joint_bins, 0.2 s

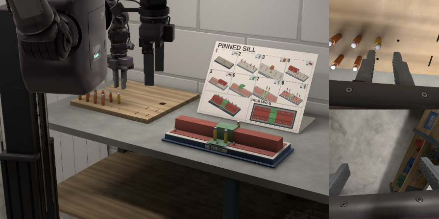R joints 1 137 27 126 -75 52 145, 349 -272 401, 0 0 -100, 0 100 0, 110. L joints 62 143 -106 114 -51 7 -53, 34 575 100, 0 0 -100, 91 -41 0, 27. Torso joints 809. Base. Camera 593 -1474 746, -17 93 -33, 98 18 -1

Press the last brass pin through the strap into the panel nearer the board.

128 128 128 128 128 128 128 255 120 122 119 121 143 131 126 62 128 128 128 128
